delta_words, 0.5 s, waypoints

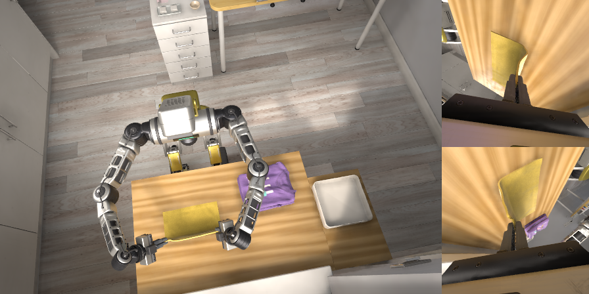R -298 1330 150, 58 71 40, -17 -37 91, 4. L -65 1331 194, -44 86 27, 17 37 -91, 3. Base. Camera 1459, -4 91 40, 100 4 0

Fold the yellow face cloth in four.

R right 5 down 25 near 27 tipaway 0 close 4 L right 5 down 25 near 27 tipaway 0 close 3 B500500500
